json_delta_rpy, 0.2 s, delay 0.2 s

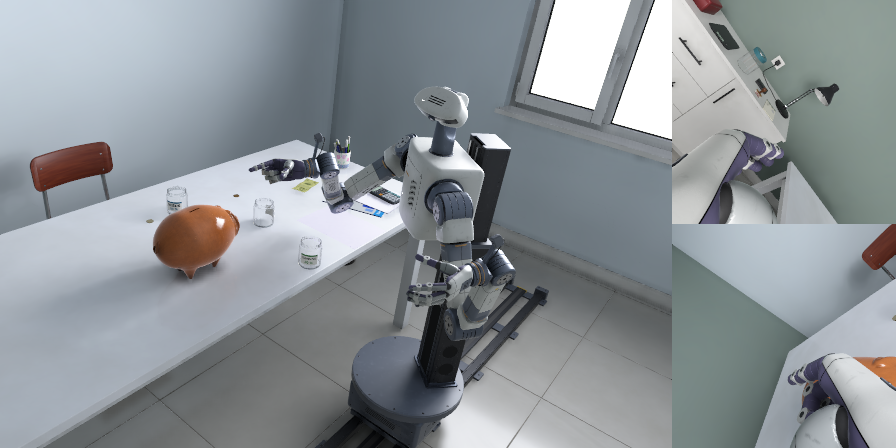R 603 -12 375, 64 77 1, 77 -63 -10, 72, tips 15 -12 123, 16 105 124, 6 44 74, -10 40 66, -21 39 60. L 272 538 369, 93 -38 3, -38 -91 19, 96, tips 15 12 123, 21 -106 124, 4 -106 125, -13 -107 122, -28 -104 102. Base. Camera 722 1622 1119, -19 -85 -48, -98 16 10

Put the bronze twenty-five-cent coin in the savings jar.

{"base": {"forward": -0.4, "left": 0.7, "turn_left": 0.3}}
